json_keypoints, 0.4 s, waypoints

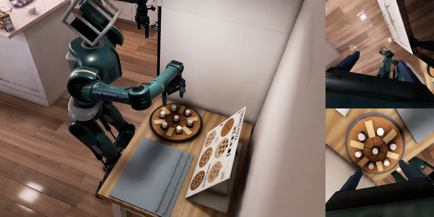R 451 -86 176, -1 1 -100, -74 -68 0, 105. L 220 444 264, 1 0 -100, 52 -85 0, 110. Base. Camera 459 -1181 1176, -4 71 -70, 100 8 3
{"right": {"points": [452.2, -86.7, 296.1, 497.4, -43.7, 175.9, 405.1, -128.5, 176.2]}, "left": {"points": [219.6, 443.3, 384.3, 254.4, 388.3, 264.4, 186.4, 499.0, 264.3]}, "base": [0.0, 0.0, 0.000]}

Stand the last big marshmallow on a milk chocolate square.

{"right": {"points": [428.8, -41.4, 297.0, 475.6, 3.0, 176.8, 380.0, -84.8, 177.2]}, "left": {"points": [219.7, 443.4, 384.4, 254.5, 388.4, 264.5, 186.5, 499.1, 264.3]}, "base": [0.0, -0.2, 0.000]}
